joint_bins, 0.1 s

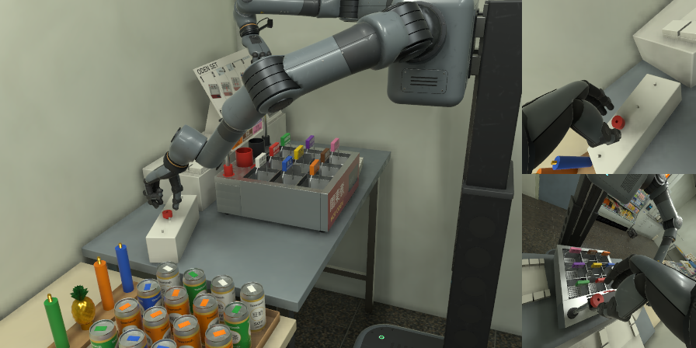R joints 73 51 -58 68 120 -103 -98, 589 -206 368, 0 0 -100, -70 72 0, 38, tips 16 20 124, 26 75 125, 6 75 125, -13 40 66. L joints 60 56 -97 77 37 -26 75, 678 280 128, 0 0 -100, -100 3 0, 39, tips 17 -19 124, 26 -75 125, 6 -74 125, -13 -40 66. Torso joints 785. Base. Camera -81 1285 741, 39 -83 -40, -91 -40 -5

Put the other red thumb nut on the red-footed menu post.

128 128 128 128 128 128 128 103 128 128 128 128 128 128 128 128 128 128 128 128 125 124 129 122 127 130 128 83 128 126 128 128 130 128 128 130 128 128 128 128 128 128 128 128
